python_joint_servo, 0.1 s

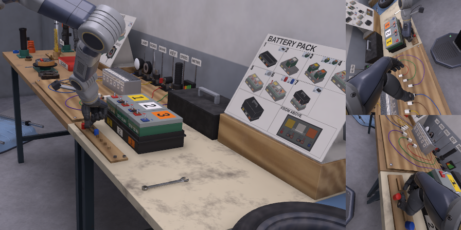R joints 36 62 -136 89 8 -22 64, 385 -47 7, 0 0 -100, 62 79 0, 5, tips 18 33 106, 18 62 108, 7 44 74, -10 40 66, -21 39 60. L joints 68 68 -80 99 85 -88 -47, 420 270 251, -7 25 -97, -25 93 26, 85, tips 15 3 124, 21 -97 125, 4 -97 125, -12 -98 122, -27 -94 107. Torso joints 685. Base. Camera -91 -1344 534, 50 80 -32, 86 -51 6
right.servo_j([0.632, 1.084, -2.366, 1.551, 0.148, -0.388, 1.124])
right.gripper.move(0.005)
right.move_thumb(0.018, 0.033, 0.106)
right.move_index(0.018, 0.062, 0.108)
right.move_middle(0.007, 0.044, 0.074)
right.move_ring(-0.010, 0.040, 0.066)
right.move_little(-0.021, 0.039, 0.060)
left.servo_j([1.187, 1.182, -1.390, 1.726, 1.487, -1.534, -0.824])
left.gripper.move(0.085)
left.move_thumb(0.015, 0.003, 0.124)
left.move_index(0.021, -0.097, 0.125)
left.move_middle(0.004, -0.097, 0.125)
left.move_ring(-0.012, -0.098, 0.122)
left.move_little(-0.027, -0.094, 0.107)
torso.move(0.685)
base.move(0.000, 0.000, 0.000)

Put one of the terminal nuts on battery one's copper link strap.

right.servo_j([0.634, 1.076, -2.366, 1.540, 0.144, -0.383, 1.121])
right.gripper.move(0.006)
right.move_thumb(0.017, 0.032, 0.106)
right.move_little(-0.021, 0.039, 0.059)
left.servo_j([1.185, 1.182, -1.390, 1.723, 1.488, -1.534, -0.824])
left.move_little(-0.028, -0.097, 0.106)
